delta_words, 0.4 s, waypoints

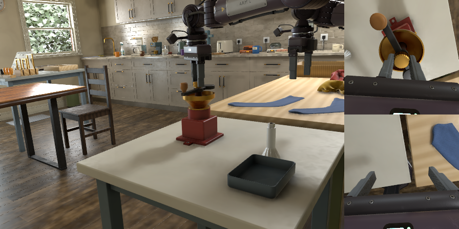R 434 130 1011, 0 100 0, 70 0 72, 110. L 78 134 958, 0 100 0, -35 0 94, 31. Base. Camera 1127, -1 24 97, 100 6 0

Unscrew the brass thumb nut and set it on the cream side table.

R right 0 tipaway 0 L right 1 up 3 ccw 16 close 10 B500500500
